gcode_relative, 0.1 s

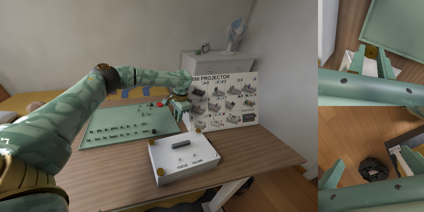R 401 -442 981, 0 0 -100, -56 83 0, 110. L 610 237 882, 1 0 -100, 54 84 0, 24. Base. Head 36 35. Camera 184 51 1283, 66 47 -58, 58 -81 0

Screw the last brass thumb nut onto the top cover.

T2 G91 G1 X-10.3 Y-24.2 Z11.1 A0.1 B-0.1 C9.3 S0.5
